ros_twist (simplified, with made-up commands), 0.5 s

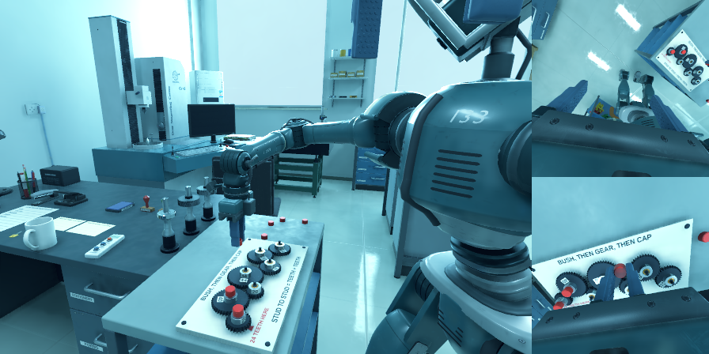R 435 -267 91, 0 0 -100, -48 -88 0, 21. L 341 239 492, 0 0 -100, 0 -100 0, 110. Base. Camera 462 427 445, -14 -96 -26, -99 14 0

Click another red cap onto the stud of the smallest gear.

right_twist: {linear: {x: -0.048, y: 0.206, z: -0.008}, angular: {x: 0.01, y: 0.00, z: 0.09}}
right_gripper: {position: 0.000}
left_twist: {linear: {x: 0.000, y: 0.000, z: 0.000}, angular: {x: 0.00, y: 0.00, z: 0.00}}
left_gripper: {position: 0.110}
cmd_vel: {linear: {x: 0.000, y: 0.000}, angular: {z: 0.000}}
